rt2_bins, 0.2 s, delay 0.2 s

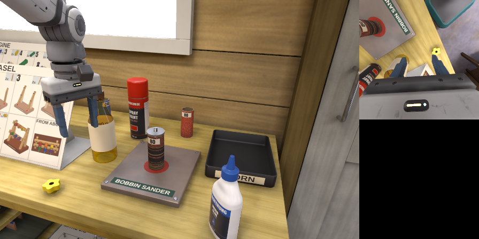R 500 -3 169, 0 0 -100, -79 61 0, 63. Camera 25 -279 418, 91 8 -41, 9 -100 2

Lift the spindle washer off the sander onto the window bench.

0 145 93 128 127 129 118 109
